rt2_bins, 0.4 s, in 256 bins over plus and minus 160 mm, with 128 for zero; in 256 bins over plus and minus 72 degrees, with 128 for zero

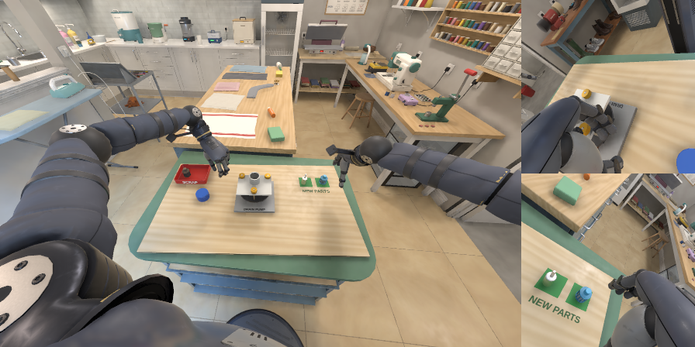R 671 -72 167, 0 -1 -100, 97 24 0, 96, tips 15 -12 123, 21 106 124, 4 106 125, -13 107 122, -28 104 102. L 517 373 154, 1 0 -100, 30 95 0, 29, tips 14 -25 124, 24 -69 125, 6 -69 125, -10 -41 66, -21 -39 60. Base. Head 22 46. Camera 125 31 645, 65 26 -72, 38 -93 0

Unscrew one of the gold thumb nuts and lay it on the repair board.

0 128 128 128 128 128 128 0 128 128 128 128 128 128 128 128 128 128 128 128 128 128 128 122 75 137 128 128 53 179 128 128 128 128 128 128 128 128 128 128 128 128 128 128 128 128 128 128 128 128
